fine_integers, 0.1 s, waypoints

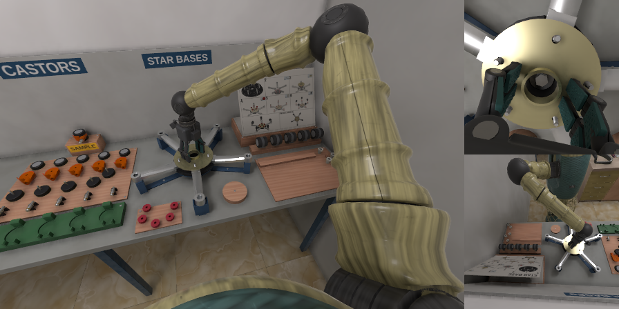R 760 -129 89, -1 0 -100, 43 -90 0, 68. Base. Head -24 42. Camera 127 -35 625, 68 -30 -66, -40 -91 0
75952,-12879,8859,30656,6853,-101,6816,0,0,0,-4169,7251

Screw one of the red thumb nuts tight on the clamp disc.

75935,-12830,9099,30675,6757,14,6765,-5,0,-3,-4147,7251
